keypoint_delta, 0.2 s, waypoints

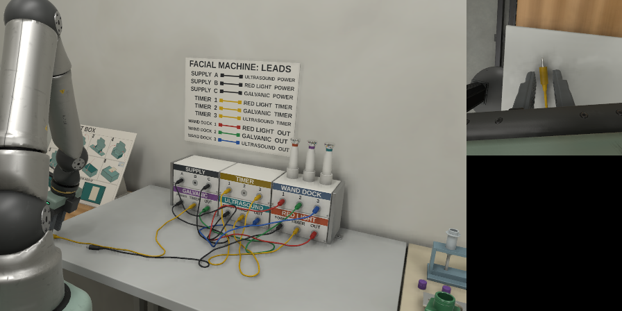R -476 478 986, -32 94 9, 27 0 96, 23. Base. Camera 509, 1 25 97, 100 -4 0

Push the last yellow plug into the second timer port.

R500512499 B500500500
